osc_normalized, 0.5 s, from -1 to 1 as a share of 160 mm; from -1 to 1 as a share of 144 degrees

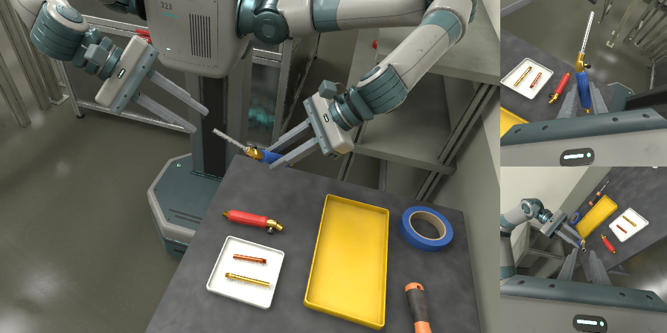R 550 212 259, -21 78 -59, 59 -39 -71, 30. L 483 361 143, 17 -66 -73, -81 -52 28, 26. Camera 1050 453 680, -69 -17 -70, -30 95 5

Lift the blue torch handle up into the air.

[-0.003, 0.007, -0.011, 0.001, 0.017, -0.011, 0.53, 0.000, 0.000, 0.000, -0.001, 0.000, 0.000, 0.74]
